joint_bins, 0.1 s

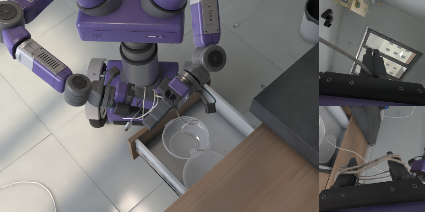R joints 29 71 62 91 -7 32 -4, 516 119 353, 3 96 -29, -20 29 93, 66. L joints -22 31 -38 99 -75 -51 -28, 633 115 477, 74 -63 -22, 29 2 96, 4. Torso joints 172. Camera 1111 191 1410, -49 -5 -87, -6 100 -3

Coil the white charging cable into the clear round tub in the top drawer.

127 129 129 126 116 121 111 179 116 117 124 142 145 150 113 19 128
